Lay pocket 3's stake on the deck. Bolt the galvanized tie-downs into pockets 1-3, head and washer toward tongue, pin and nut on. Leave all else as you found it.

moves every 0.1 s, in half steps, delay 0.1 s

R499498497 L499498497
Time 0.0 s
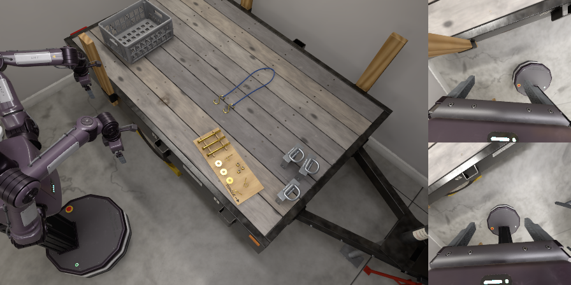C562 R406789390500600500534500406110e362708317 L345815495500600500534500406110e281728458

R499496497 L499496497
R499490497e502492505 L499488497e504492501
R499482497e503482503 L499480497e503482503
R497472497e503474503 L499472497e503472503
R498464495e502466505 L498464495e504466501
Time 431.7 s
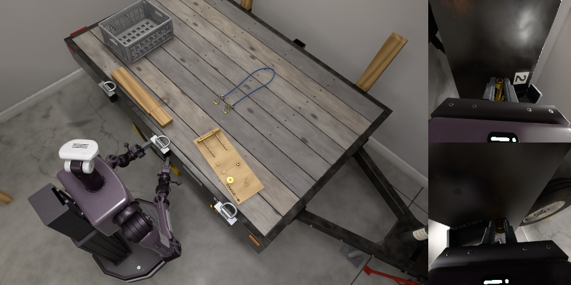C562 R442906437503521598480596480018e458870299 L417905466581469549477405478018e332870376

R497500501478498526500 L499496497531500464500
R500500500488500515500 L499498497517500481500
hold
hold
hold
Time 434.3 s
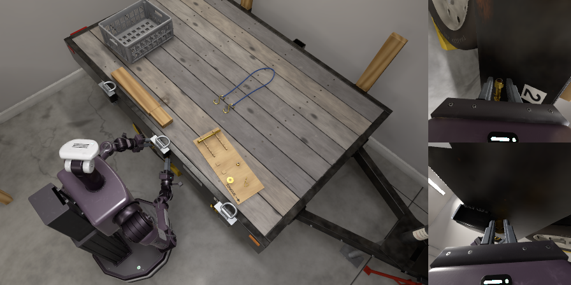C562 R442905437501474597527593525018e451873309 L417906465572557541543418538029e328868371

hold
L500500500500500500471
hold
hold
hold
hold
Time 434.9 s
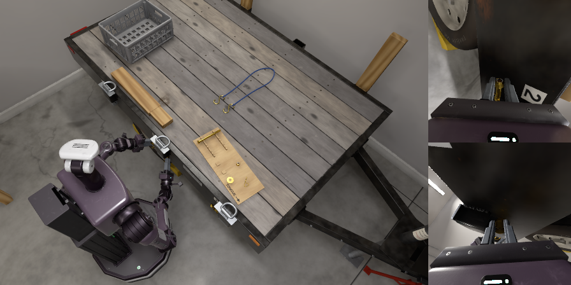C562 R442905437501475597527593524018e451874309 L417907466572557541543418538018e328868371

hold
R500498500494500504500 L501498498507500492500
R499498502487500514500 L501498498521500478500
R500500500478500526500 L503496499534500463500
R500500500471500534500 L503496499542502453500
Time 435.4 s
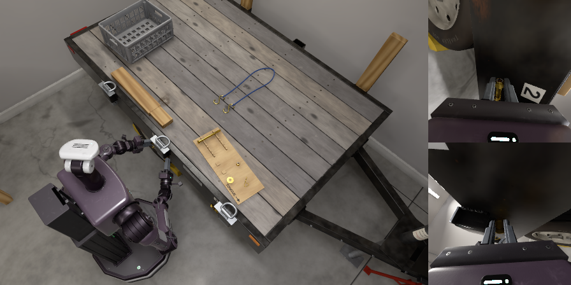C562 R442905437503482598520597517018e453873307 L417906466578543546533410529018e329867368

R497500501465500539500e523490472 L503494499548502447500
R497500501465500541500 L501494498551500444500
R498500499467500541500 L501494496551500444500
R498500499467500541500 L501494496549500445500
R497500501470500536500 L499496496544502452500
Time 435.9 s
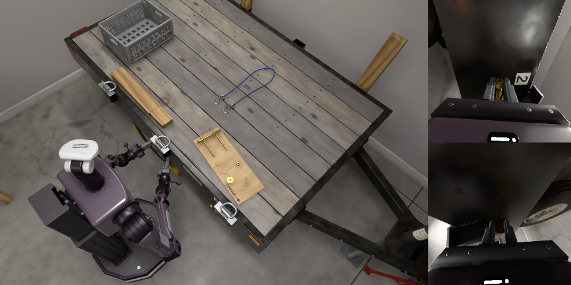C562 R442906437503518598483597483018e458871299 L417905466582475551482403482018e333870373

R497500501475500529500 L499496496537502460500
R500500500484500522500e515494505 L499498497524500472500
hold
hold
hold
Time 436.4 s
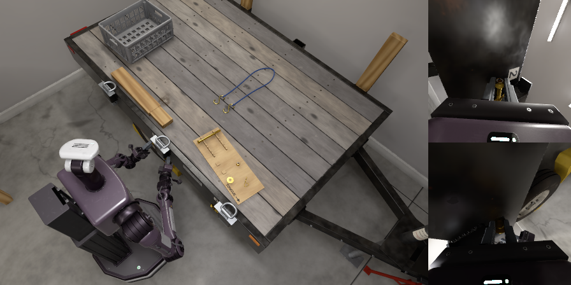C562 R442906437498534594465588467018e461869298 L417905465572443541458418460018e338874396

L499500497500502500511
hold
hold
hold
hold
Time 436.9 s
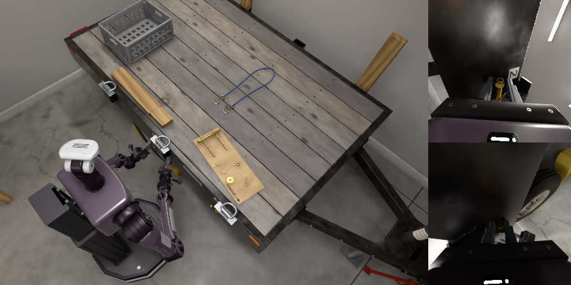C562 R442906437498534594465588468018e461869298 L417905465572444541458418461029e337874396

hold
R498500499504500495500 L502498501493500508500
R498500499513500486500 L503498499480500521500
R500498500523500476500 L503500499469500534500
R500498500530500468500 L501502498459500545500
R499498502534500463500 L500504500454500554500e484472395
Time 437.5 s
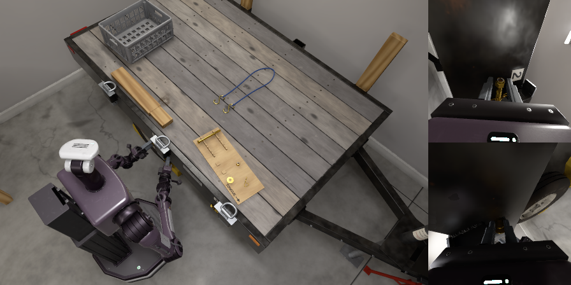C562 R442906437501524597474594477018e459870298 L417905465579461547471408473029e335873383

R499498502535500461500 L497504501451500557500
R499498502535500459500 L497504501449500556500
R499498502535500459500 L501504498451500555500
R499496502532500462500 L499504497454500552500
R498496499525500471500 L499504497461500544500
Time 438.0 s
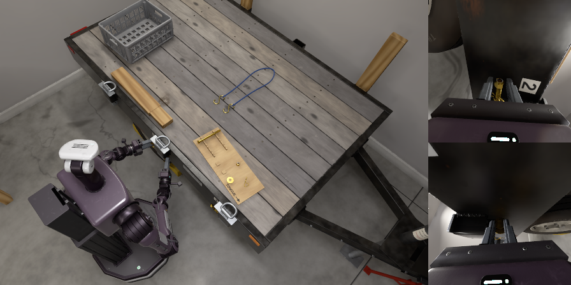C562 R442905437503488599511599511018e454873304 L417906465582529549522404520029e331867365

R498498499516500478500 L498502499474500531500
R498498499508500490500
L499498497497500503500
hold
hold
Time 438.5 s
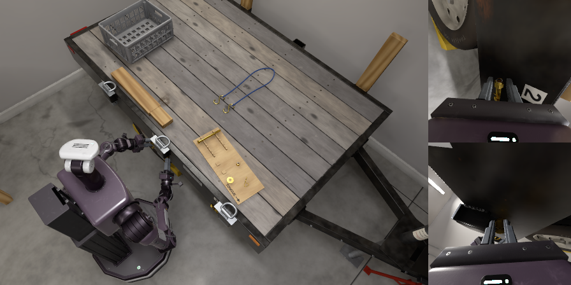C562 R442905437500474597527593525018e451874309 L417907465572557541543418538029e330868370

L500500500500500500471
hold
L499500497
hold
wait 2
R500498500496500505500e508496501 L501498498507500492500
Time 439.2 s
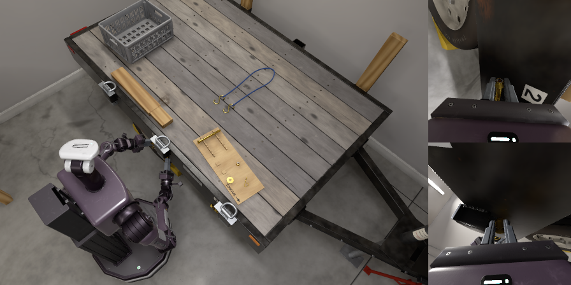C562 R442905437501475597527593524018e451874309 L417907465572557541543418539018e330868370

R499498502487500514500 L503496499520500479500
R499500502477500524500 L503496499531502466500
R500500500471500534500 L503496499542502453500
R499500502467500539500 L501494498548500447500
R499500502465500541500 L501494498549500445500
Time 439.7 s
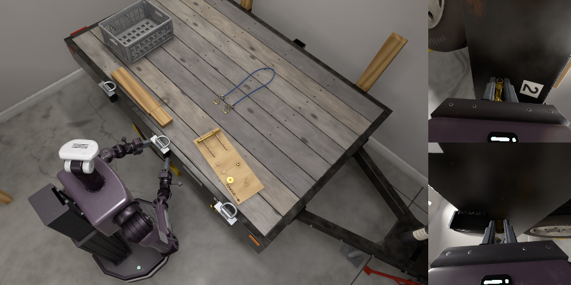C562 R442905437504491600510599508018e455872304 L417906466582526550520404518018e331866365

R498500499465500541500e521490482 L501494496551502446500
R498500499467500539500 L501494496549502445500
R498500499470500536500 L501496496543502449500
R499500502474500531500 L501496496535502459500
R499500502481500523500 L499498497527500471500
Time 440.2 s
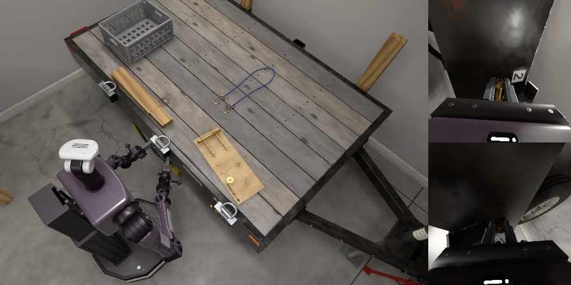C562 R442906437501526597474593475018e460869298 L417905465578459547469409471018e335873384

L499498497
L499500497503502497500
hold
hold
L501500498500502500511
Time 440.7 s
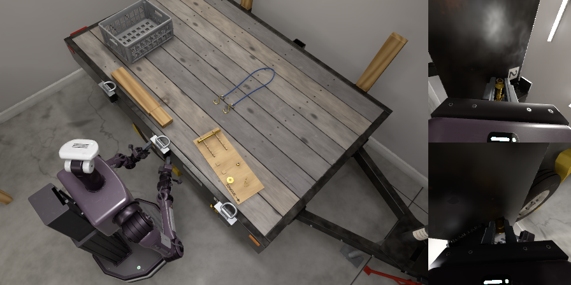C562 R442906437498534594466588467018e461869298 L417905465571443541458419460018e338874396

hold
hold
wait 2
L498498499
R498500499503500497500 L500498500494500506500
R498500499513500488500 L503498499483500519500
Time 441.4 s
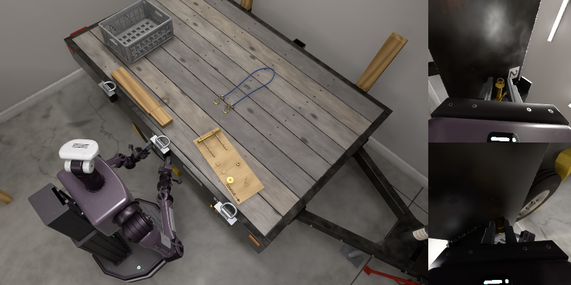C562 R442906437498534594465588468018e461869298 L417905465572443541458418461029e338874397

R500498500522500478500e494504504 L503500499472500533500
R500498500528500469500 L500502500461500544500
R499498502531500464500 L500504500454500552500e489474392
R499498502535500461500 L498504499451500555500
R499498502537500460500 L498504499449500554500
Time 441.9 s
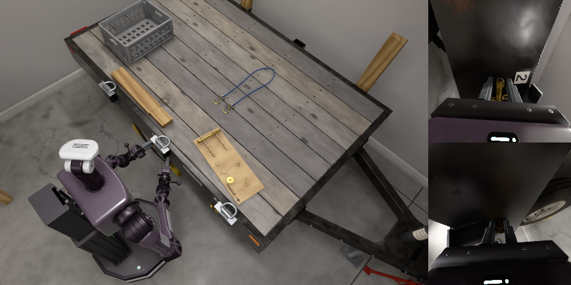C562 R442906437503513599487598488018e458870299 L418905465584484552489401488029e335870372

R499498502535500459500 L500504500449500556500
R499496502532500462500 L500504500452500553500
R498496499528500467500 L497504497461500546500
R498498499521500476500 L497502497472500533500
L499500497486500516500
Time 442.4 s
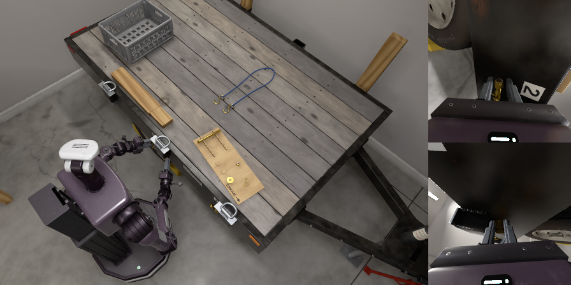C562 R442905437502479598522595520018e452873307 L417907465576548544536413533029e332867366

R499498502501500496500
hold
hold
L500500500500500500471
hold
hold
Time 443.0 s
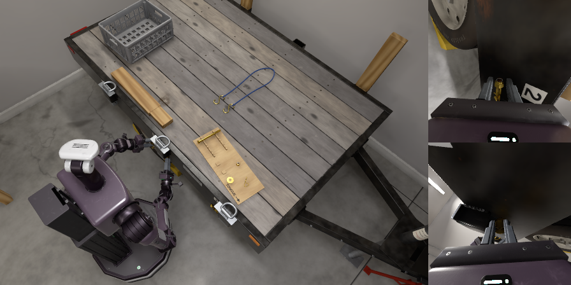C562 R442905437501474597527593525018e451873309 L417907465572556541542418538029e332868369

hold
hold
hold
R498498499497500503500 L498498499503500497500
R500498500489500513500 L500496500516500484500
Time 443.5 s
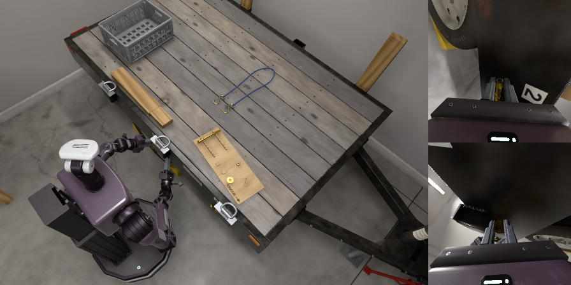C562 R442905437501474597527593524018e451873309 L417907465572556541542418538018e332868369

R500500500479500524500e521494478 L500496500530500468500
R500500500472500533500 L501496498541500455500
R499500502467500539500 L501494498546500448500
R497500501465500541500 L501494498549502445500
R498500499465500541500 L501494498551502446500
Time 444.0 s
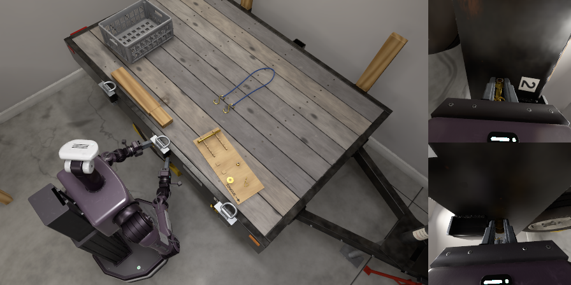C562 R442906437504501600500600499018e456872302 L417906465584509553507400505018e334867364

R498500499467500539500e519490488 L501494498548502447500
R498500499470500538500 L499494496546502448500
R499500502474500533500 L499496497539500456500
R499500502481500525500 L499496497528500467500
R498500499489500513500 L498498499514502484500
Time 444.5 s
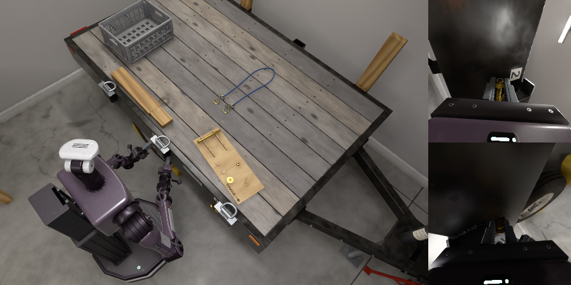C562 R442906437499532595468590470018e461869298 L417905465574448543462415464018e337874389

hold
hold
L498500499500500500511
hold
hold
hold
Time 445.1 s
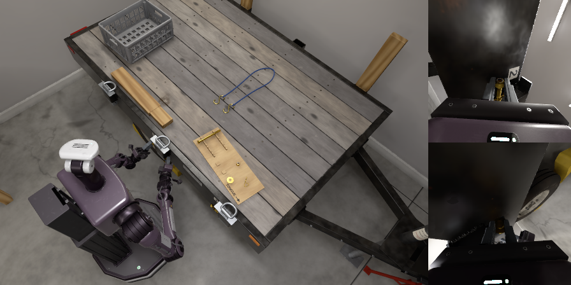C562 R442906437498534594465588467018e461869298 L417905465571443541458418460018e338874396

hold
hold
hold
R498500499506500494500 L503498499491502507500
R500500500516500484500 L503498499479502522500
R500498500524500474500 L501500496468500538500
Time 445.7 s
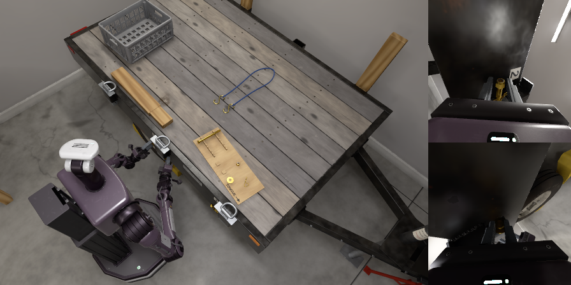C562 R442906437499531595468590471018e461869298 L418905465575449543462414465029e338874394

R500498500530500468500e490506509 L501502498458500547500
R499498502534500463500 L500504500452500553500e494472394
R499498502535500461500 L499506502451500557500
R499498502535500461500 L497504501451500555500
R499498502535500459500 L498504499451500555500
